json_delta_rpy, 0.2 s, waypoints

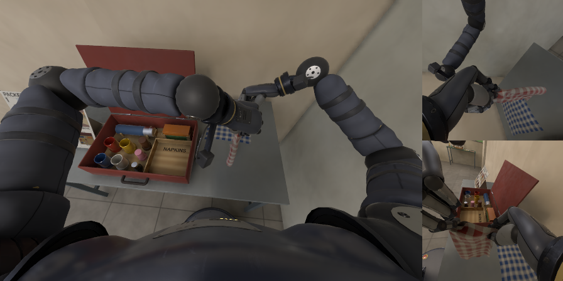R 451 -131 349, -30 36 -88, 58 80 13, 0, tips 14 39 125, 25 48 125, 6 50 126, -10 43 56, -22 42 51. L 363 -106 384, 46 -7 -89, 16 99 0, 0, tips 14 -42 123, 25 -48 125, 6 -44 124, -10 -43 56, -22 -42 51. Base. Head -3 58. Camera 119 -4 726, 53 -3 -85, -5 -100 0

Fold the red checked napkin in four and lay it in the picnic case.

{"right": {"position": {"x": 5.6, "y": 2.2, "z": 16.1}, "rotation": {"roll": -4.5, "pitch": -4.5, "yaw": 5.6}, "thumb": {"thumb_x": 5.6, "thumb_y": 37.4, "thumb_z": -20.1}, "index": {"index_x": -6.9, "index_y": -16.9, "index_z": -8.3}, "middle": {"middle_x": -1.9, "middle_y": -19.5, "middle_z": -12.3}, "ring": {"ring_x": 0.3, "ring_y": -0.4, "ring_z": 0.2}, "little": {"little_x": 0.7, "little_y": -0.9, "little_z": 0.6}}, "left": {"position": {"x": 1.3, "y": -0.2, "z": 0.9}, "rotation": {"roll": 0.2, "pitch": 3.8, "yaw": 0.0}, "thumb": {"thumb_x": 5.1, "thumb_y": -31.7, "thumb_z": -17.0}, "index": {"index_x": -6.7, "index_y": 16.7, "index_z": -8.7}, "middle": {"middle_x": -2.0, "middle_y": 12.3, "middle_z": -8.3}, "ring": {"ring_x": -0.5, "ring_y": 0.5, "ring_z": 0.4}, "little": {"little_x": 0.5, "little_y": 0.2, "little_z": 0.6}}, "head": {"pan": 0.0, "tilt": -0.1}}
